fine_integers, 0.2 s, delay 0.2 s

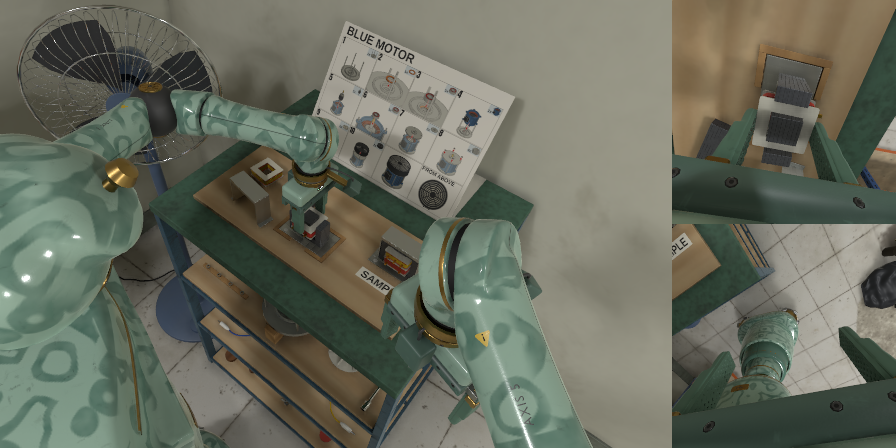R 399 -205 293, 0 0 -100, 0 -100 0, 110. L 514 212 68, -1 1 -100, -96 -28 0, 55. Camera 168 -316 823, 39 50 -77, 82 -57 5
39856,-20503,29341,31414,0,-25,11000,51407,21201,6768,-25150,18761,150,5539

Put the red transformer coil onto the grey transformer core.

39853,-20503,29341,31415,1,-23,11000,51395,21162,5771,-25163,18758,148,4538
